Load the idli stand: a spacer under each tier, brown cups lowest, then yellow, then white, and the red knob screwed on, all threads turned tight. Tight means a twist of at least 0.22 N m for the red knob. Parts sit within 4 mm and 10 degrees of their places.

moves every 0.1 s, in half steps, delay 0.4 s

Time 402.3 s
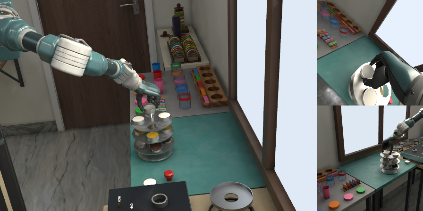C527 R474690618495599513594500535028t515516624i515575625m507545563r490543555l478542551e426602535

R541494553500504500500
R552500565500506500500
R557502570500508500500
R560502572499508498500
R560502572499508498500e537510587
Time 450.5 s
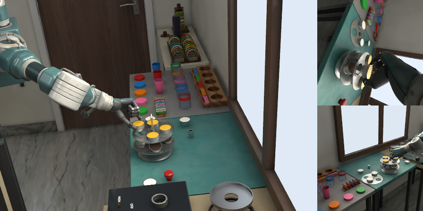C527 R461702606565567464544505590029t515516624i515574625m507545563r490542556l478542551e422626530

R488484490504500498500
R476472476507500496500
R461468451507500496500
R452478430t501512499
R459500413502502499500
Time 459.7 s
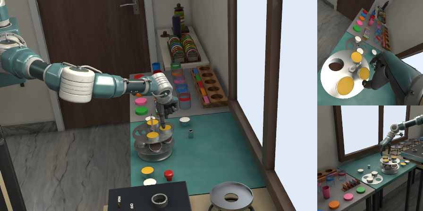C527 R488702606500600499516501599039t515509624i515583626m507543574r490540566l478539560e427624535

hold
hold
hold
Rt500505500i500495500
hold
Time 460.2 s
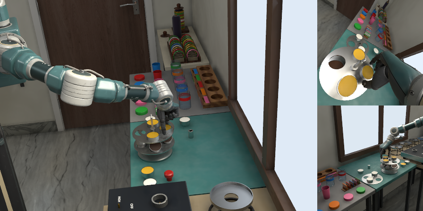C527 R488708606500600500516500599039t515509624i515583626m507543574r490540566l478539560e427627536

Rt500505500
Rt500504500i500495500
Rt500504500i500495500
Rt500504500i500494500
Rt500501500i500497500
Rt501506500i501493499m500500499r500500499l501500499
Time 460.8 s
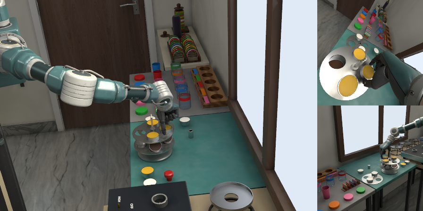C527 R488708606500600500516500599032t515514624i515579626m507543574r490540566l478539560e427627536

Rt501510499i502489498m500500497r500500497l501500497
Rt501512498
Rt500514498i501488498m500500497r500500497l501500497
Rm500500497r500500497l500500498
Rm500500497l500500498
Rt501512498m500500497r500500497l500500498
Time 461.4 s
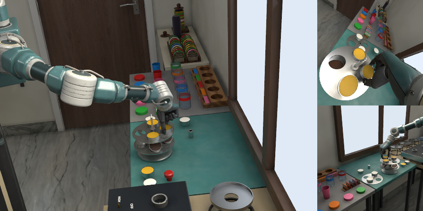C527 R488708606500600500516500599028t515516625i515574625m507544572r490540564l479539558e427627536

hold
Rm500500497r500501497l500501498
hold
Rm500500497r500501498l500501498
hold
hold
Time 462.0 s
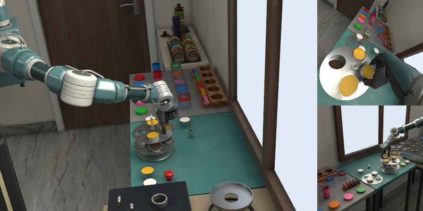C527 R488708606500600500516500599027t515516624i515575625m507544567r490540559l479540554e427627536

R498494501m500501499r500501499l500501499
R498490501
R496484502e503488501
R496480502r499501499
R496476502
R498476501
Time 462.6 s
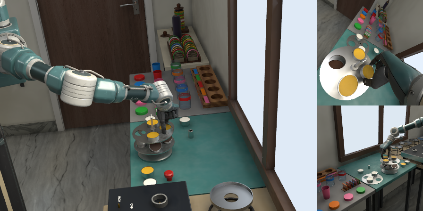C527 R488708606500600500516500599028t515516624i515575625m507544563r490542557l478541551e427627536

R498472501
R499470498498502501500
R501472488498506501500
R508478476500510500500
R515488456500514500500
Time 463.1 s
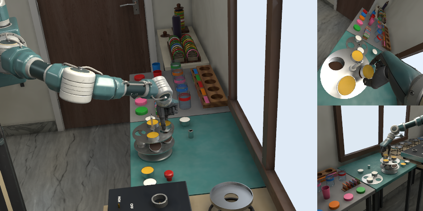C527 R488703606500600500516500599028t515516624i515575625m507545563r490542556l478542551e427625535

R522498439500520500500
R529504422500526500500
R532506411500532500500e479498477
R536506404499538498500
R536506404499540498500
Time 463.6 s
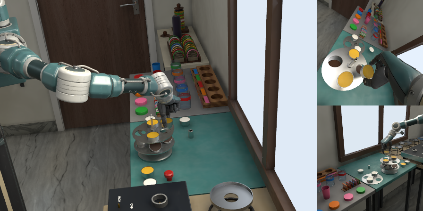C527 R490698599500600500523500597028t515516624i515575625m507545563r490542556l478542551e425622533

R536508404499540498500
R535510407500538500500
R532524415500536500500
R529538426500534500500e506510508
R523558441499530498500e512520514
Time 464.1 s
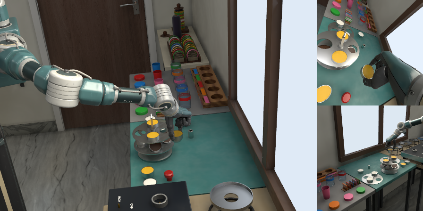C527 R499700576500600500551500586028t515516624i515575625m507545563r490542556l478542551e419622527

R519570454499526498500
R510580472497520499500
R507572483499512498500
R503554492
R500536496
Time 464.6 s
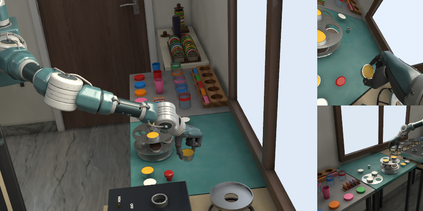C527 R507710557500600500574500567028t515516624i515575625m507545563r490542556l478542551e418625526

R500516500
R498506501
R496498502
hold
R496498502
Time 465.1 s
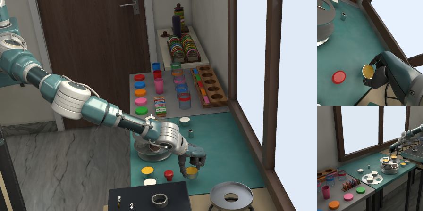C527 R509725553500600500579500562028t515516624i515575625m507545563r490542556l478542551e421634531

hold
hold
hold
hold
hold
R495494503
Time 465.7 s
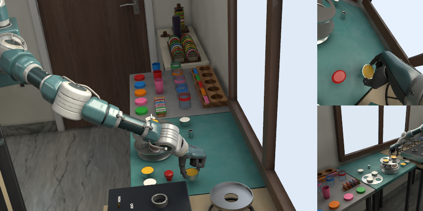C527 R509725553500600500579500562028t515516624i515575625m507545563r490542556l478542551e421635532

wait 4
R496502502498500501500
R496506502
R496508502499500503500
R496508502
R496508502
R495508503
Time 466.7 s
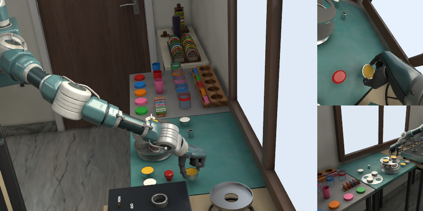C527 R509725553500600500579500562028t515516624i515575625m507545563r490542556l478542551e421635532

R496508500
R496508500
R496508500
R497506504
R496496502
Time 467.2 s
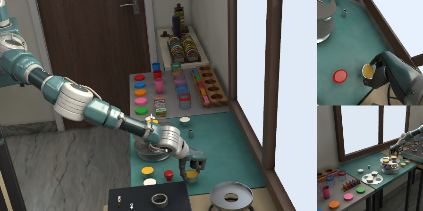C527 R509728553499600499579501562028t515516624i515575625m507545563r490542556l478542551e422637533

R496496502
hold
hold
hold
hold
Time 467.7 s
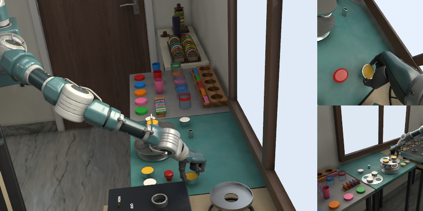C527 R509730553499600499579501562028t515516624i515574625m507545563r490542556l478542551e422638534

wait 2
Rt501510499i501491499
Rt500503500i500497500
Rt500499500i500501500
Rt500499500i500501500
Rt500498500i500502500
Rt500498500i500502500
Rt500495500i500507500m500500502r500499501l500499501
Ri500507500m500499506r501497503l500500503
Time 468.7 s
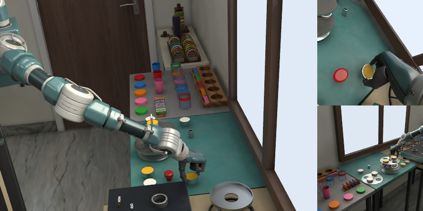C527 R509730553499600499579501562030t515515624i515575626m507545563r490542556l478542551e422638534

Rt500497500m500498507r500498506l500499504
Rm500499507l501497504
Rm500500505r500500503l501498505
Rm500501504r500500502
Rt500501500r500500502
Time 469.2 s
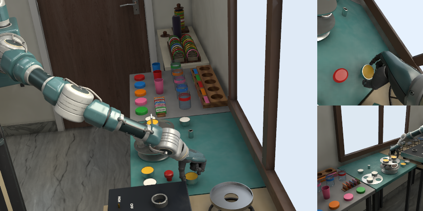C527 R509730553499600499579501562038t515510624i515582626m507544565r490541557l478541552e422638534

Rr500500502l500500502
Rr500500502
Rr500500502
hold
hold
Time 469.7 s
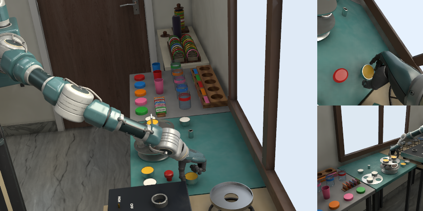C527 R509730553499600499579501562039t515510624i515584626m507544574r490540564l478539559e422638534

R493476508501500497500
R487454514503502496500t500502500i500498500
R476432528504510500500t500508500i500493500
R464424544507518505500t500512500i500489500
R456422559510524506500t500501500i500499500
R449428565513528507500t500505499i501494499m500500499r500500499l501500499
R447438571514530506500t500499500i500496500m499500500r500500501l501500500
R444444574515532508500t500503500
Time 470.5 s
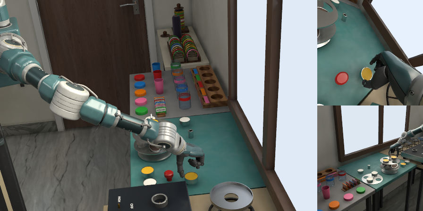C527 R507723555500600501580500560035t515512624i515581626m507544574r490540566l478539560e419632529

R442450575515534508500t500503500i500498500m500500501
R441454576515536508500t500505500i500495499m501500500r500501500l500500499
R444460574514532506500t500501500i500499500l500500499
R451468571514528504500t500501500i500498500
R458478558512522501500i500501500m499500500l500500501
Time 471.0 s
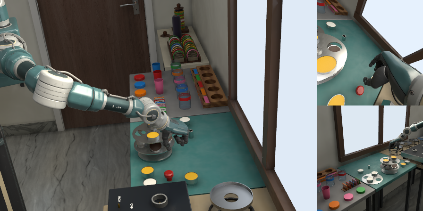C527 R495706572496599512592499540024t515519624i515573626m506544574r490540566l479539560e412619520

R466484547510518502500
R472490537507514501500i500501500
R478492532505510502500
R481496528503506501500
R483498524503506501500
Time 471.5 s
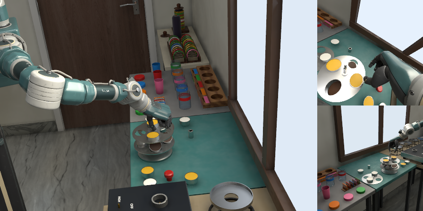C527 R483697589497597524599499516020t515522624i515570625m507544574r490541566l479539559e408618518

R484500522503506501500
R484500522
R485504524502504499500
R487508523502504499500
R490512519503504501500
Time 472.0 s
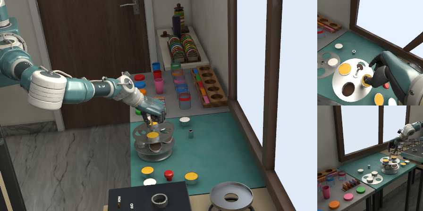C527 R478695597499596528600499507020t515522624i515571625m506544574r490541566l479539560e410619519

R493512513503504501500
R495508507
R496504505
hold
hold
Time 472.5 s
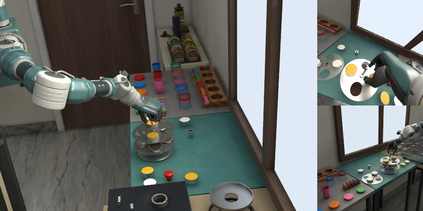C527 R476697602499595530600500503020t515522624i515571625m506544574r490541566l479539560e412620520

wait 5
R498500501
hold
hold
hold
R496512502500498500500
R497526504
R496534505500498500500
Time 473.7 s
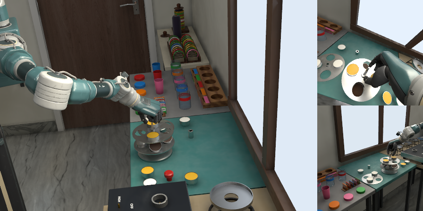C527 R476698603500595531600500502020t515522624i515571625m506544574r490541566l479539560e413621521

R497532506499498498500e513506511
R497528506
R497522506
R496518505
R497514504
hold
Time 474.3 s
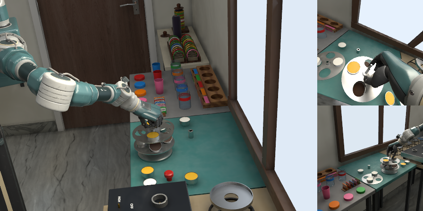C527 R475704604499595531600500503020t515522624i515571625m506544574r490541566l479539560e414623523

hold
hold
Rt500502500i500498500
Rt500504500i500495500
hold
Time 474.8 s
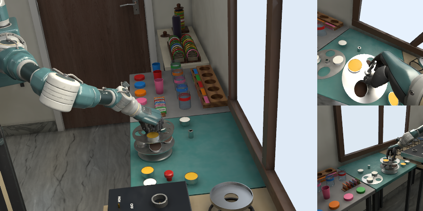C527 R475708605500595531600499503020t515522624i515571625m506544574r490541566l479539560e416624524

Rt500504500i500495500
Rt500504500i500495500
Ri500495500
Rt499504500i500495500
Rt499504500
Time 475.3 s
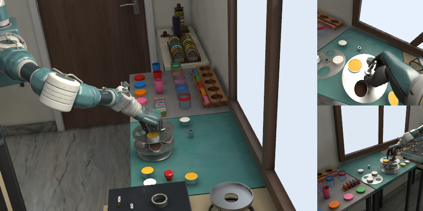C527 R475708605499595531600499503016t515525624i515567625m506543574r490541566l479539560e416624524

Rt499500500i500498500
Rt500507498i501492497m500500499r500500499l500500499
Rt501513496i502486495m500500497r500500497l501500497
Rt501517495i503483494
Rt501511497i502489497m500500497r500500497l501501497
Rt500507498i501493498m500500497r500500497l501500497
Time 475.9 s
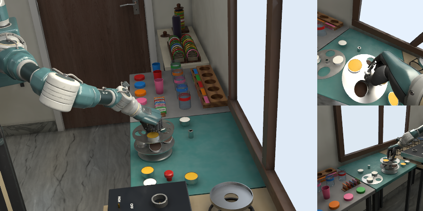C527 R475708605500595531600499503010t516528625i515562626m506543574r490541566l479539560e416624524

Rm500500497
Rm500500497r500500497l500500498
Rm500500497l500500498
hold
Rm500500497r500501498l500501498
